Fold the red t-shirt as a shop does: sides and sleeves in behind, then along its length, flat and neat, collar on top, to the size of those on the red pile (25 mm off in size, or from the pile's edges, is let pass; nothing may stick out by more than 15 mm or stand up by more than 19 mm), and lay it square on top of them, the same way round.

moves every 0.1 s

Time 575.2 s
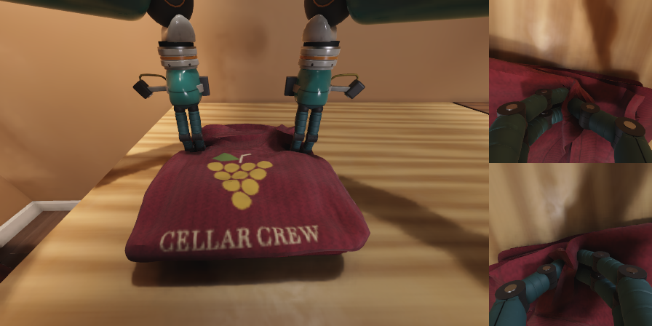C538 R528546324500600496485496401008t500488647i512514647m488512647e587484279 L472547325501600496487504599000t500505641i512491645m488492644e414479281 E500538

R499500498499500500500t500507499m500493499 L500501497499500500500t500484491
R499500498499500500500t500502499i500494499 Lm500517492
Ri500493499m500493499 L500501499499500500500t500483491i500518492
Rm500493499
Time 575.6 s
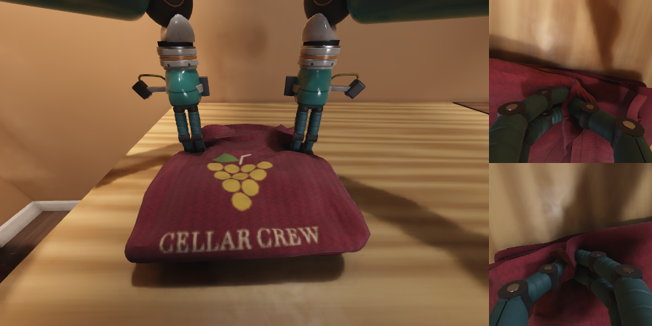C538 R528546323499600495485495401005t500488647i512511647m488508648e587484279 L472547324501600495487505599000t500505641i512491645m488492645e414479281 E500538

Ri500493499m500493499
Ri500493499m500493499 Lt500483490
Ri500492499
Ri500492499
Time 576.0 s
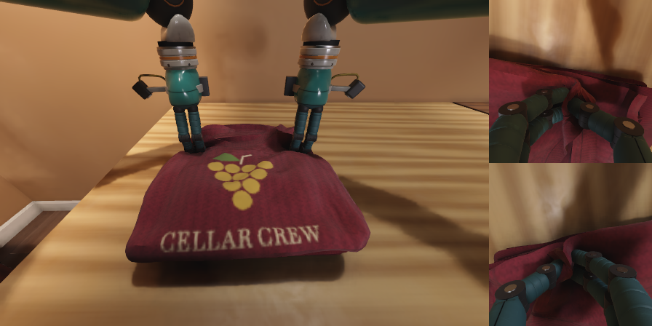C538 R528546323499600495485495401003t500486647i512507648m488505648e587484279 L472547324501600495487505599000t500505642i512491645m488492645e414479281 E500538

Rt500512495i500491496m500491496
Rt500522489i500484491m500483491
Rt500531482i500477486m500476486
Rt500531482m500476486
Rt500530483
hold
L500500500
R500499500 L500498500
R500496500 L500496500
